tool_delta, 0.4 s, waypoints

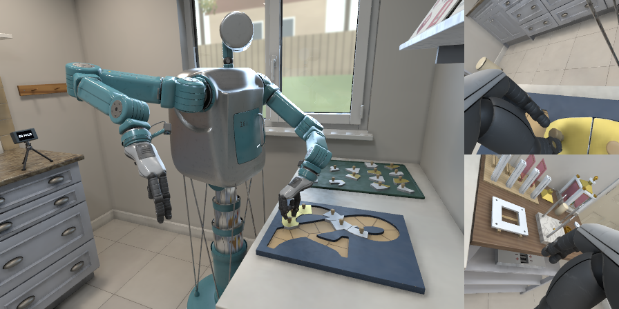R -177 269 549, 0 100 0, 49 0 -87, 96, tips 15 -12 123, 21 106 124, 4 106 125. L 178 473 842, 0 100 0, 89 0 45, 9, tips 15 -30 125, 15 -63 126, 7 -45 66. Base. Camera 527, -1 28 96, 100 4 0

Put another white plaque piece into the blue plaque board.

R500500500 L500501341500500500499t500500500i500500500m500502507 B500500500
